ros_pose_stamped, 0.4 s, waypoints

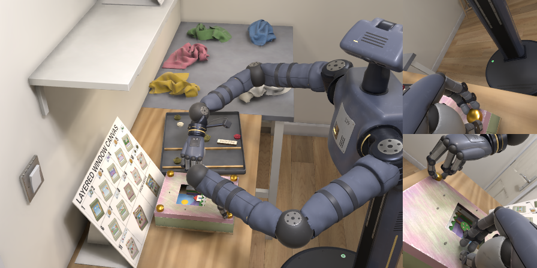R 566 -77 86, 7 26 -96, 21 94 27, 3, tips 15 38 124, 24 56 125, 6 56 126, -10 40 66, -21 39 60. L 478 105 85, 1 0 -100, 83 56 1, 15, tips 17 -31 124, 26 -60 125, 6 -62 125, -10 -43 56, -22 -42 51. Base. Camera 624 1170 1165, -5 -81 -59, -100 7 -2
right_pose: {position: {x: 0.5664, y: -0.0772, z: 0.0860}, orientation: {x: 0.108, y: 0.985, z: 0.135, w: 0.022}}
right_gripper: {position: 0.0028}
right_thumb: {thumb_x: 0.0151, thumb_y: 0.0384, thumb_z: 0.1241}
right_index: {index_x: 0.0239, index_y: 0.0559, index_z: 0.1252}
right_middle: {middle_x: 0.0062, middle_y: 0.0565, middle_z: 0.1256}
right_ring: {ring_x: -0.0100, ring_y: 0.0401, ring_z: 0.0659}
right_little: {little_x: -0.0214, little_y: 0.0390, little_z: 0.0596}
left_pose: {position: {x: 0.4784, y: 0.1048, z: 0.0848}, orientation: {x: 0.470, y: 0.883, z: 0.000, w: 0.005}}
left_gripper: {position: 0.0150}
left_thumb: {thumb_x: 0.0166, thumb_y: -0.0313, thumb_z: 0.1240}
left_index: {index_x: 0.0256, index_y: -0.0604, index_z: 0.1245}
left_middle: {middle_x: 0.0061, middle_y: -0.0623, middle_z: 0.1247}
left_ring: {ring_x: -0.0101, ring_y: -0.0432, ring_z: 0.0560}
left_little: {little_x: -0.0219, little_y: -0.0415, little_z: 0.0510}
base: {forward: 0.0000, left: 0.0000, turn_left: 0.000}

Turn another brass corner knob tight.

right_pose: {position: {x: 0.5663, y: -0.0797, z: 0.0713}, orientation: {x: 0.108, y: 0.985, z: 0.132, w: 0.018}}
right_gripper: {position: 0.0217}
right_thumb: {thumb_x: 0.0129, thumb_y: 0.0200, thumb_z: 0.1265}
right_index: {index_x: 0.0239, index_y: 0.0561, index_z: 0.1252}
right_middle: {middle_x: 0.0063, middle_y: 0.0566, middle_z: 0.1257}
right_ring: {ring_x: -0.0101, ring_y: 0.0401, ring_z: 0.0660}
right_little: {little_x: -0.0215, little_y: 0.0393, little_z: 0.0597}
left_pose: {position: {x: 0.4797, y: 0.1032, z: 0.0835}, orientation: {x: 0.484, y: 0.875, z: -0.001, w: 0.000}}
left_gripper: {position: 0.0004}
left_thumb: {thumb_x: 0.0138, thumb_y: -0.0635, thumb_z: 0.1104}
left_index: {index_x: 0.0209, index_y: -0.0452, index_z: 0.1190}
left_middle: {middle_x: 0.0052, middle_y: -0.0463, middle_z: 0.1176}
left_ring: {ring_x: -0.0106, ring_y: -0.0428, ring_z: 0.0555}
left_little: {little_x: -0.0215, little_y: -0.0415, little_z: 0.0509}
